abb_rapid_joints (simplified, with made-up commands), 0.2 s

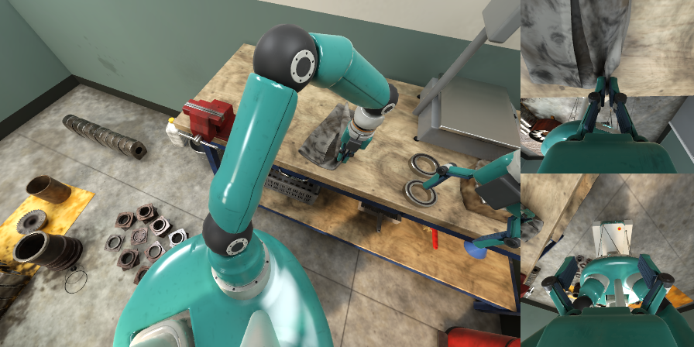R joints -43 37 63 -14 94 44, 435 54 263, 0 0 -100, 0 -100 0, 96. L joints 10 23 101 -25 55 46, 477 320 50, 0 0 -100, 66 -75 0, 5. Torso joints 535. Camera 85 63 595, 18 47 -86, 93 -36 0
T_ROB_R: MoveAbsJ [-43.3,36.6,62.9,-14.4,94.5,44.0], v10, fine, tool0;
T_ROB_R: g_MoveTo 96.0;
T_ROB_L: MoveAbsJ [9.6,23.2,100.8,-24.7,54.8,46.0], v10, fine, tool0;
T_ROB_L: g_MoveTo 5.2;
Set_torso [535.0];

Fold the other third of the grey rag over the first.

T_ROB_L: MoveAbsJ [11.1,18.2,101.6,-23.0,58.3,43.2], v200, fine, tool0;
T_ROB_L: g_MoveTo 4.9;
